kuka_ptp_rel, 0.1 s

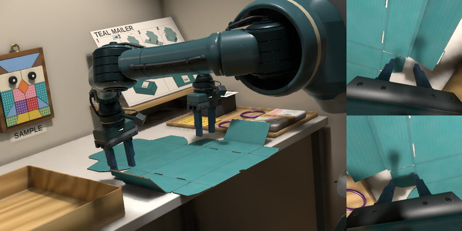R joints 77 29 -87 66 84 -78 37, 574 -180 821, 1 9 -100, 0 100 9, 50. L joints 88 28 -109 68 100 -68 37, 568 175 823, 1 -9 -100, 0 100 -9, 50. Torso joints 364. Base. Camera -504 1079 1273, 67 -70 -23, -74 -67 -12

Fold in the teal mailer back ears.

R: PTP_REL {A1 -0.45, A2 0.53, A3 0.02, A4 -0.12, A5 -0.09, A6 0.40, A7 -0.65}
L: PTP_REL {A1 -0.73, A2 -1.24, A3 0.16, A4 -1.53, A5 -0.04, A6 0.16, A7 -0.70}
